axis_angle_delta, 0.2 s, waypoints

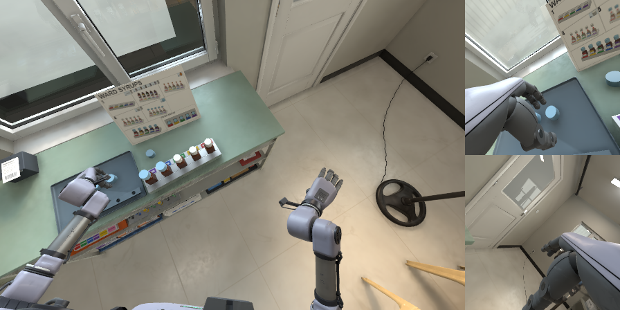R 390 -304 244, 37 -38 -85, 75 -42 52, 96, tips 15 -12 123, 26 105 124, 5 106 125, -16 106 122, -40 102 103. L 338 590 138, 0 0 -100, -64 -76 0, 56, tips 15 -12 124, 24 -82 125, 5 -82 125, -11 -40 66, -27 -38 60. Base. Camera 216 6 916, 36 4 -93, 10 -99 0

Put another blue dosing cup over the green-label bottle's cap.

right position: 0.0 0.0 0.0; rotation: -0.79 -0.01 -0.61 0.1; thumb: 0.0 0.0 0.0; index: 0.0 0.0 0.0; ring: 0.0 0.0 0.0
left position: -2.4 6.0 -1.5; rotation: 0.00 0.00 1.00 17.5; gripper: 5.5; thumb: 0.0 0.0 0.0; index: 0.0 0.0 0.0; middle: 0.0 0.0 0.0; ring: 0.0 0.0 0.0; little: 0.0 0.0 0.0
base: 0.0 0.0 0.0
